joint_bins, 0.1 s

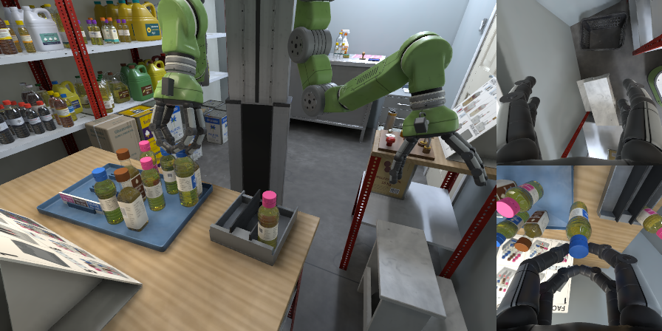R joints -23 -18 69 73 38 -131 -21, 524 -58 235, 38 -2 -93, 4 100 -1, 21, tips 18 -18 146, 18 18 146, -18 5 141, -18 -5 141. L joints 40 -4 22 110 135 128 153, 421 484 172, 33 27 -91, -45 -80 -40, 126, tips 18 74 147, 18 -74 147, -18 -74 147, -18 74 147. Torso joints 816. Base. Camera 942 193 472, -83 -19 -52, -22 98 -1

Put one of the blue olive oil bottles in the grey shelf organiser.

129 129 127 128 134 129 115 12 128 128 128 128 128 128 128 128 128 128 128 128 128 128 128 128 128 128 128 255 128 128 128 128 128 128 128 128 128 128 128 128 128 128 128 128
